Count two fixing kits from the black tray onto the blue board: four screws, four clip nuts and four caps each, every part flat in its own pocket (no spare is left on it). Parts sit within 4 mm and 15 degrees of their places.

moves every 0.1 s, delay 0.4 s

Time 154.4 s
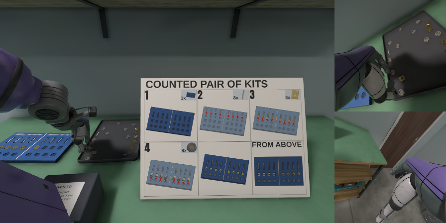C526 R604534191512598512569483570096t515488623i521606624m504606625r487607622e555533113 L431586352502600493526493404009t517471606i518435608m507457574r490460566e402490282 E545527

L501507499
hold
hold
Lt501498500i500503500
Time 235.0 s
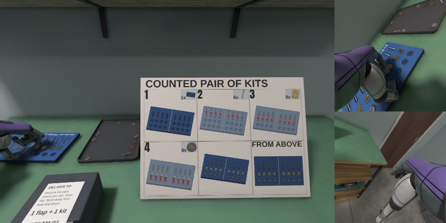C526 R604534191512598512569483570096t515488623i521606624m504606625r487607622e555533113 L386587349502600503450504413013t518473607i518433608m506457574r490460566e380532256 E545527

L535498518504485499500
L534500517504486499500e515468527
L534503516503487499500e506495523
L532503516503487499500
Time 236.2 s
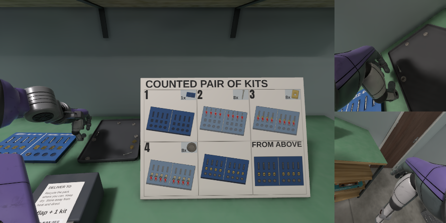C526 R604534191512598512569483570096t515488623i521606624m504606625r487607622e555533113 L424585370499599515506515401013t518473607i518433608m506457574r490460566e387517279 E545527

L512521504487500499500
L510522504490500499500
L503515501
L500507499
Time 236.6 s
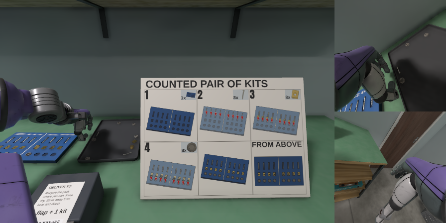C526 R604534191512598512569483570096t515488623i521606624m504606625r487607622e555533113 L424586370499599515506515401013t518473607i518433608m506457574r490460566e388517281 E545527

Lt499500500
hold
hold
Li499499502
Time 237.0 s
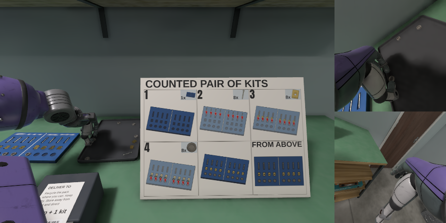C526 R604534191512598512569483570096t515488623i521606624m504606625r487607622e555533113 L428593371500600504506504400012t518473607i518434607m506457574r490460566e390518287 E545527

hold
Lt500496500i500502502
Lt500495499i500504501
Lt500495500
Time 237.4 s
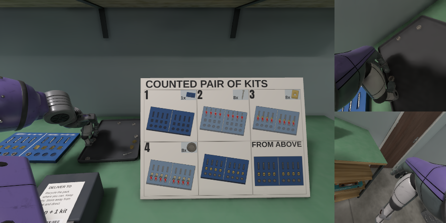C526 R604534191512598512569483570096t515488623i521606624m504606625r487607622e555533113 L428593371500600504506504400013t517473607i518434607m506457574r490460566e390518287 E545527

L499505499t500497500i500504501
Li500504501
Li500504501
Lt499498500i500504501
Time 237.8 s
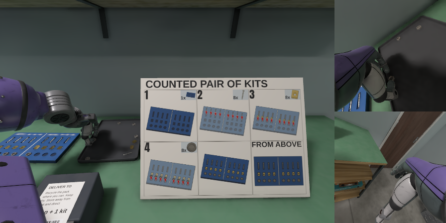C526 R604534191512598512569483570096t515488623i521606624m504606625r487607622e555533113 L428593371500600504506504400008t517469606i518436607m506457574r490460566e390518287 E545527

Lt499497500i500504501
Lt500500499i500500501
Lt500498498i500502499m500500499r500500499
L500502500t500497497m500500497r500500497
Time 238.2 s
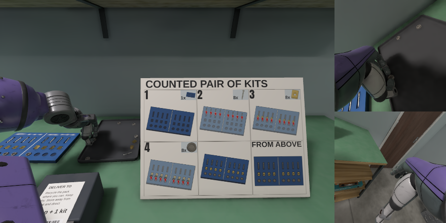C526 R604534191512598512569483570096t515488623i521606624m504606625r487607622e555533113 L428593371500600504507504400003t518467607i518441607m506457574r490460566e390518287 E545527

L500498500t500496498i501503498
L500492500m500500497r500500497
L500486500t500497499i501504498m500500497r500500497
L500484500i500504499m500500497
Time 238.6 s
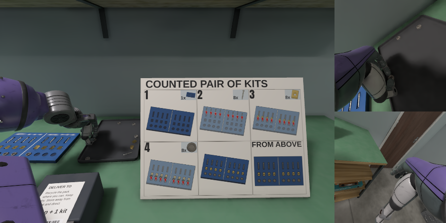C526 R604534191512598512569483570096t515488623i521606624m504606625r487607622e555533113 L428593371500600504507504400002t518467606i518442607m506457573r490460565e390518287 E545527

L499489500m500500497r500500497
hold
Lm500500497r500499498
hold
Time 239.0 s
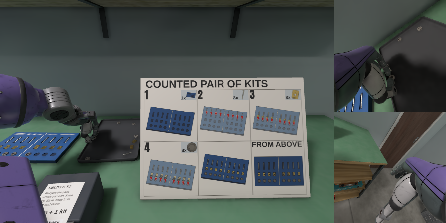C526 R604534191512598512569483570096t515488623i521606624m504606625r487607622e555533113 L428588371500600503506503400002t518466606i519442607m506457569r490460561e390517285 E545527

L499499499
L493494495500497500500i501504498m500499499r500499499
L484489489500494500500
L470489481500490500500
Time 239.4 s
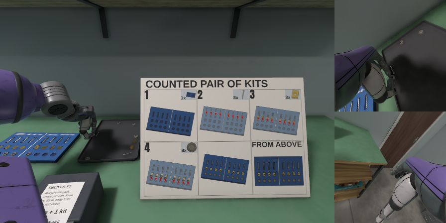C526 R604534191512598512569483570096t515488623i521606624m504606625r487607622e555533113 L428587371500600503506503400002t518466606i518442608m506457566r490459558e389516285 E545527

L459492475500486500500
L454495471500484500500
L454498471500484500500e495492465
L455501471499484500500e496496468
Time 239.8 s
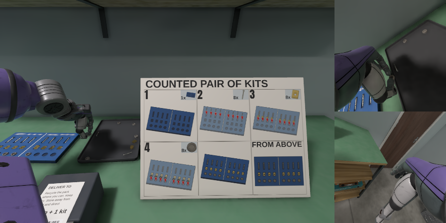C526 R604534191512598512569483570096t515488623i521606624m504606625r487607622e555533113 L423584368500600503512503401002t518466606i519442608m506456565r490458557e388513278 E545527

L457505473499484500500
L469508480500489501500
L481508488500493501500
L491506494
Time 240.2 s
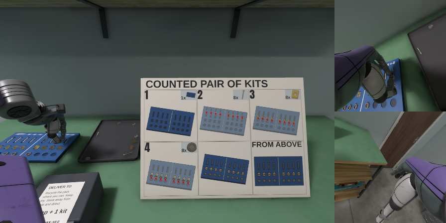C526 R604534191512598512569483570096t515488623i521606624m504606625r487607622e555533113 L401583354499600503538503408002t518466606i519442608m506456564r490458557e386509263 E545527

hold
hold
hold
L500506501
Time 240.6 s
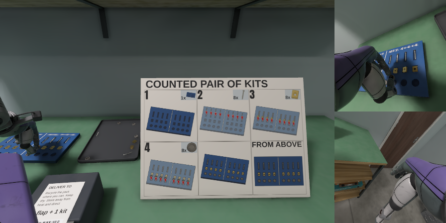C526 R604534191512598512569483570096t515488623i521606624m504606625r487607622e555533113 L391586348498600503549504413002t518466606i519442608m506456564r490458557e386508258 E545527

L500512501
L499512500
L500509500
hold
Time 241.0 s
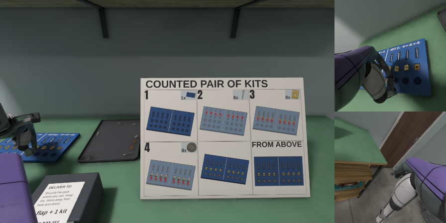C526 R604534191512598512569483570096t515488623i521606624m504606625r487607622e555533113 L391587348498600503549503413002t518466606i519442608m506456564r490458557e385509258 E545527

hold
hold
L499501499
hold
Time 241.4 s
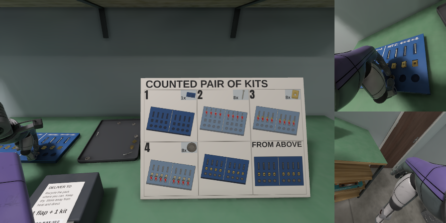C526 R604534191512598512569483570096t515488623i521606624m504606625r487607622e555533113 L391591348498600503549504413002t518466606i519442608m506456564r490458557e385511259 E545527

hold
hold
Lt500499500i500502499
Lt499500500i500501500
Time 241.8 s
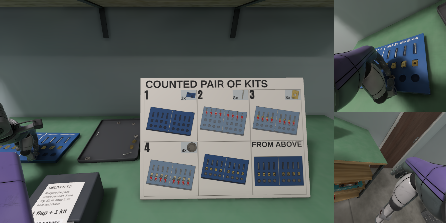C526 R604534191512598512569483570096t515488623i521606624m504606625r487607622e555533113 L391591348498600503549504413002t518466606i519442608m506456564r490458557e385511259 E545527

L500500500t500501500i500499500
L500499500t500502500i500498500
L500495500t501503500i500497500
L501491501t500507501i499492500m500501504r500501503
L506486505500503500500t500505501m500500506r500501505
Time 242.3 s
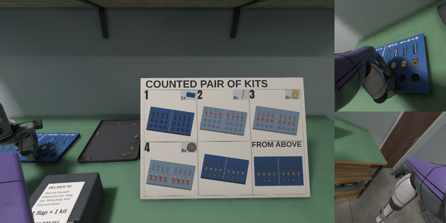C526 R604534191512598512569483570096t515488623i521606624m504606625r487607622e555533113 L391591348498600503549503413003t517467606i519442608m506456564r490458557e385511259 E545527

L514483511501506500500t499502500m500500506r500501506
L527483521501511500500m500500505r500501505e502499513
L540484531502516500500m500500504r500501504
L545488536502519501500
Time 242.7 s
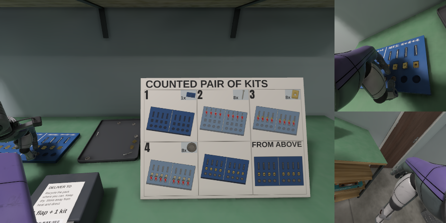C526 R604534191512598512569483570096t515488623i521606624m504606625r487607622e555533113 L392586349498600503546504411013t518473607i518434608m506456569r490459561e386509259 E545527

L546492537503520501500
L547495537503520500500
L547497537503520499500e506516537
L546499537503519500500e507519537
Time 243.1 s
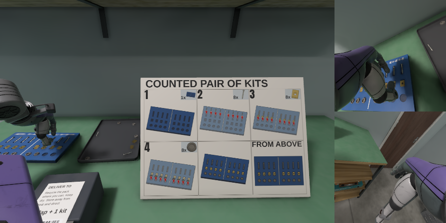C526 R604534191512598512569483570096t515488623i521606624m504606625r487607622e555533113 L409580362498600506523506403012t517472606i518433608m506456574r490460566e387508268 E545527

L548499538503520500500e511521540
L546502537503520499500e514523539
L546504536503519499500e516526537
L546507536503519499500e520530538
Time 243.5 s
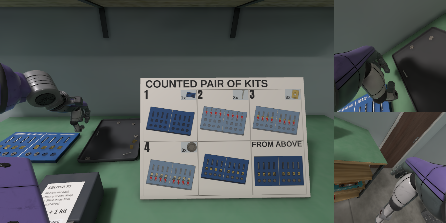C526 R604534191512598512569483570096t515488623i521606624m504606625r487607622e555533113 L430579379500600510494510401012t517472606i518433608m506456574r490460566e390515285 E545527

L544511535503519499500
L532513526503514499500
L519513516502508499500
L508508507
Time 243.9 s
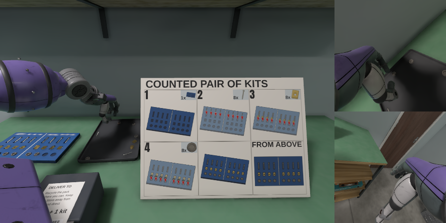C526 R604534191512598512569483570096t515488623i521606624m504606625r487607622e555533113 L448580393504599512469513406012t517472606i518433608m506456574r490460566e397526302 E545527

hold
hold
hold
L506512497501510501500
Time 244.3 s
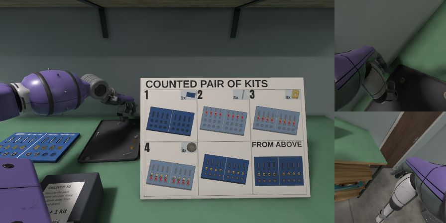C526 R604534191512598512569483570096t515488623i521606624m504606625r487607622e555533113 L457585401507599513456515411012t517472606i518433608m506456574r490460566e404534310 E545527

L511521495501518501500
L509521497500514500500
L502514500
L500508500
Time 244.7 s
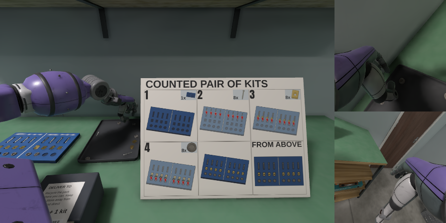C526 R604534191512598512569483570096t515488623i521606624m504606625r487607622e555533113 L458587400508599514451515414012t517472606i518433608m506456574r490460566e404534310 E545527

hold
hold
Lt501498501i500503500
Lt501496501i501505500
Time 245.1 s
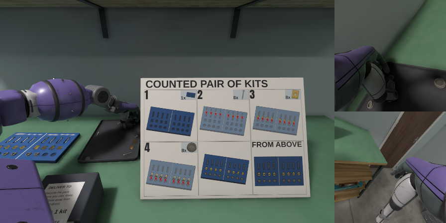C526 R604534191512598512569483570096t515488623i521606624m504606625r487607622e555533113 L461593399509599513441516421012t517472606i518433608m506456574r490460566e405536312 E545527

Li501505500
Li500505500
Lt500497500i500505500
Li500505500
Lt500497500i501505500
Li500501499
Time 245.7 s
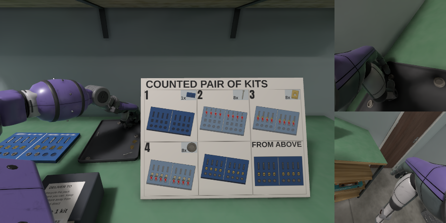C526 R604534191512598512569483570096t515488623i521606624m504606625r487607622e555533113 L461593399509599513441515421007t517470606i518438608m506456574r490460566e405536312 E545527

Lt500499499i500502498
Lt501497498i501504497m500500497r500500497
L500501500
L500497500m500500497r500500497
